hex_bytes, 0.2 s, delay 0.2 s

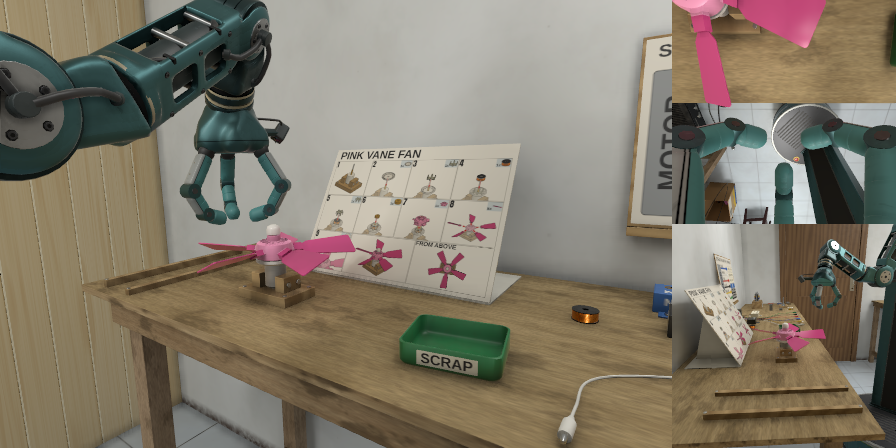R -136 86 563, 0 100 0, 38 0 -93, 37, tips 0 -27 137, 23 13 136, -23 13 136. Base. Camera 1035, 0 16 99, 100 3 0

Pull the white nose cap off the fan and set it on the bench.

800800800800800800BEF800800800800800800800800800AD67F67A2
